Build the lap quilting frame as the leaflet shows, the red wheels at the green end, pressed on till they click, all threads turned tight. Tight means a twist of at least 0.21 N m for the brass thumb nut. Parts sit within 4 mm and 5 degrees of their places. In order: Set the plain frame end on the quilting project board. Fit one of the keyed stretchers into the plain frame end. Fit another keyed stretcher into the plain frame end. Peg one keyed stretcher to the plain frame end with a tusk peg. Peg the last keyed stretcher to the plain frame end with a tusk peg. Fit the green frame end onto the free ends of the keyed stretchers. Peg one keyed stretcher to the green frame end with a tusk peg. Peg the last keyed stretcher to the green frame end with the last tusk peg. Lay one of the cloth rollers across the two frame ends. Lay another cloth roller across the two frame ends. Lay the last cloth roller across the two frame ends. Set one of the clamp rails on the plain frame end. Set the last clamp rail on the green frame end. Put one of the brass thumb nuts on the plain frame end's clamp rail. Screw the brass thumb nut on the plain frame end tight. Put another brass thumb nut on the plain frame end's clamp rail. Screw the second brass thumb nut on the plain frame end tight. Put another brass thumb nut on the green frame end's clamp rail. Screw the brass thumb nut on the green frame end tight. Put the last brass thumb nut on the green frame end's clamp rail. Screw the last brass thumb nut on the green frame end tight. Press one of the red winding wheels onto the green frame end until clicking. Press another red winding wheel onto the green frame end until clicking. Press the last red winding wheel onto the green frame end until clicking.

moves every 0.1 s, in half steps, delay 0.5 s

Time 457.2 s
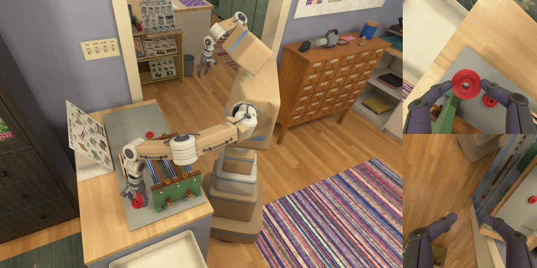C543 R510699605484599503437492423043t500470646i500529646e567625636 L434737396489599489410495543046t500525645i500463646e496651393

L528482603556482499500
L534500609558482498500
L536504605556482496500
L533504587546486496500
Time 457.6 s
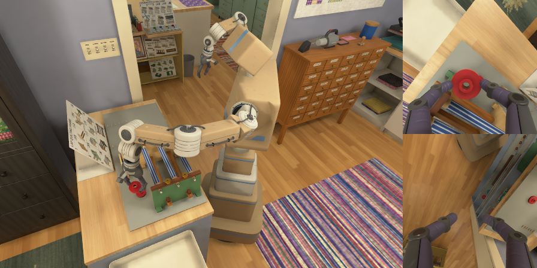C543 R510699605484599503437492423043t500470646i500529646e567625636 L434716404488599505408487537046t500525645i500463646e499641393

L528504566535490497500
L519502543523494498500
hold
hold
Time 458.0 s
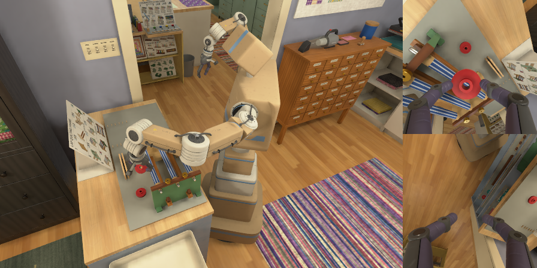C543 R510699605484599503437492423043t500470646i500529646e568625636 L439713426486590540404477518046t500525645i500463646e506647383

L504500502503500500500
hold
hold
B499503503
